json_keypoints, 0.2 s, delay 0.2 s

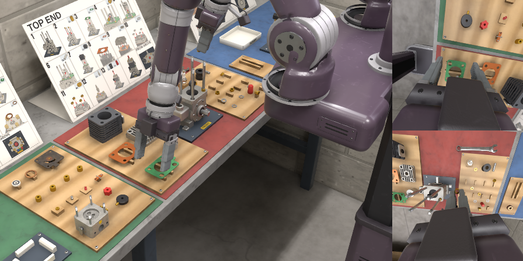R 472 -96 1057, 25 7 -97, 26 -96 0, 10. L 370 261 932, 0 26 -97, 100 0 0, 70. Base. Camera -291 1036 1771, 46 -66 -59, -82 -58 2
{"right": {"points": [442.4, -104.9, 1173.0, 468.0, -81.9, 1057.0, 475.8, -110.6, 1056.9]}, "left": {"points": [370.5, 229.5, 1047.8, 415.5, 260.7, 931.9, 325.5, 260.7, 931.9]}, "base": [0.0, 0.0, 0.000]}

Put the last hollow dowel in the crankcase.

{"right": {"points": [415.7, -50.2, 1208.4, 445.2, -34.5, 1092.4, 447.9, -60.0, 1092.5]}, "left": {"points": [370.3, 229.5, 1049.8, 415.5, 260.8, 934.1, 325.5, 260.8, 933.9]}, "base": [-0.1, 0.1, 0.000]}
